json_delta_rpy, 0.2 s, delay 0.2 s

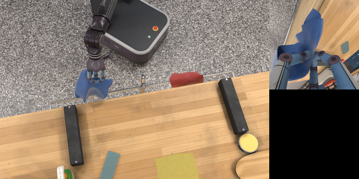R 351 -860 1058, 23 -38 -90, 64 -63 43, 1, tips 0 -15 144, 5 0 145, -5 1 144. Camera 799 -1259 2419, -18 32 -93, 83 56 3

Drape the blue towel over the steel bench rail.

{"arm": {"position": {"x": 0.0, "y": 0.0, "z": -19.8}, "grip": 0.09}}
